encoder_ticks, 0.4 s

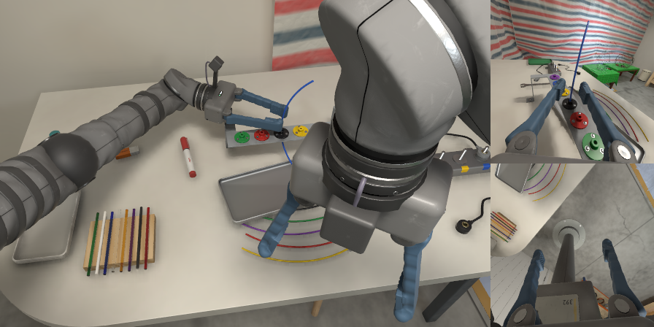R joints 109 33 -73 125 -106 127 -131, 327 -94 1165, 0 0 -100, 5 -100 0, 124. L joints 58 23 -40 31 -76 94 -129, 721 157 955, 21 -97 -9, -98 -21 -3, 30. Camera 141 -109 1510, 57 35 -74, 51 -86 -2
3291,2428,1214,3472,845,3496,563,124,2705,2311,1588,2399,1185,3121,586,30

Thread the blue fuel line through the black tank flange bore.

3291,2428,1214,3472,845,3496,563,124,2710,2381,1581,2417,1187,3187,571,30
